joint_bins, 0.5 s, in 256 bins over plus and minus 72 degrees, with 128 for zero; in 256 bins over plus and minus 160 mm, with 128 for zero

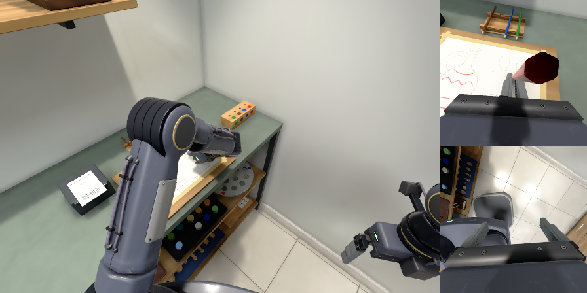R joints -16 -21 -8 126 -23 79 13, 241 -271 165, 0 0 -100, 0 -100 0, 110. L joints -25 51 -15 90 -70 64 128, 571 239 39, 30 72 -63, 92 -38 0, 6. Torso joints 451. Base. Camera 51 16 627, 69 14 -71, 20 -98 0

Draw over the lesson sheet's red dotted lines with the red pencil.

128 128 128 128 128 128 128 255 128 126 130 132 126 129 131 1 127 128 128 128
